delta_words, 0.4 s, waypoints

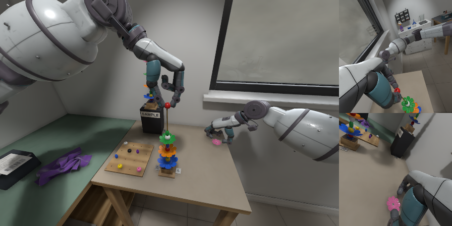R 267 449 474, 0 100 0, -82 0 57, 28, tips 24 25 133, 24 92 135, 9 54 93. L -6 140 312, 3 99 -13, -98 0 -21, 3, tips 22 -41 153, 24 -74 154, 9 -56 79. Base. Head 10 30. Camera 1266, 0 50 87, 100 0 0

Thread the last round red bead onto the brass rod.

R right 0 open 1t500500500i500500500m500500500 L down 7 tipaway 0 close 3t501488497i501511497m500500500 B500500500
